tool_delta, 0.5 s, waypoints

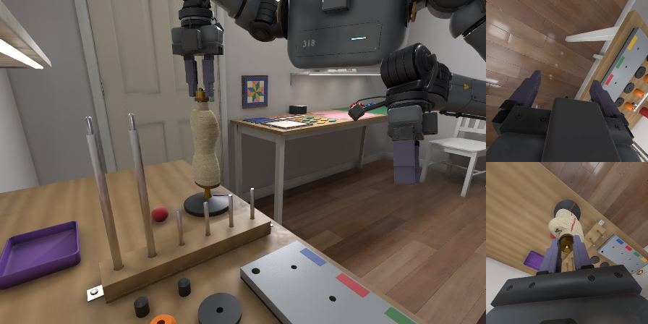R -92 19 568, 0 100 0, 98 0 -20, 25. L 304 175 435, -3 93 -36, -62 -30 -73, 94. Base. Camera 297, 0 31 95, 100 2 0

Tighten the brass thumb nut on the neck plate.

R500500501500500500511
